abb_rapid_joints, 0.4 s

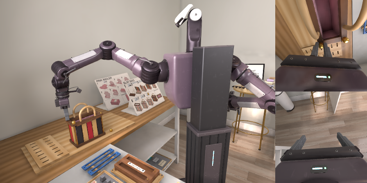R joints -49 31 12 126 25 -60 51, 322 -478 -5, 40 -55 -73, -81 -59 0, 110. L joints 124 39 90 85 69 27 -113, 162 699 169, 0 0 -100, -96 -28 0, 17. Torso joints 663. Base. Camera -743 419 542, 95 -14 -27, -16 -98 -6
T_ROB_R: MoveAbsJ [-49.0,31.2,11.9,126.3,24.7,-60.3,50.8], vmax, fine, tool0;
T_ROB_R: g_MoveTo 110.0;
T_ROB_L: MoveAbsJ [123.5,39.1,90.2,85.1,69.4,27.1,-112.9], vmax, fine, tool0;
T_ROB_L: g_MoveTo 17.2;
Set_torso [663.1];
Set_base [0.0,0.0,0.0];

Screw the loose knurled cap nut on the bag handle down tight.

T_ROB_L: MoveAbsJ [119.1,39.6,88.9,83.5,74.1,24.0,-161.4], vmax, fine, tool0;
T_ROB_L: g_MoveTo 11.0;
Set_base [0.0,0.1,0.0];
